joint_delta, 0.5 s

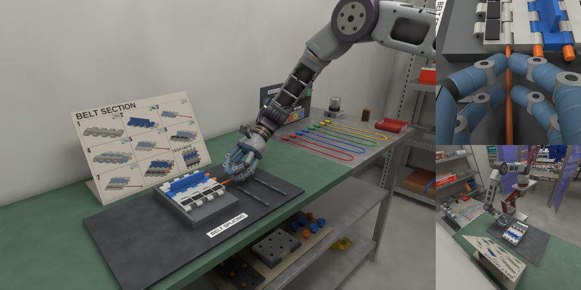R joints 83 69 76 -115 -62 130, 441 -616 63, 79 15 -60, 18 -98 0, 0, tips 18 -6 146, 18 7 146, -18 9 147, -18 -9 147. Torso joints 584. Base. Camera 841 39 490, -44 -81 -39, -87 49 -3

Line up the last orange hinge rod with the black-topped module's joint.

R466498504525518506500t500502499i500496499m500494497r500506497
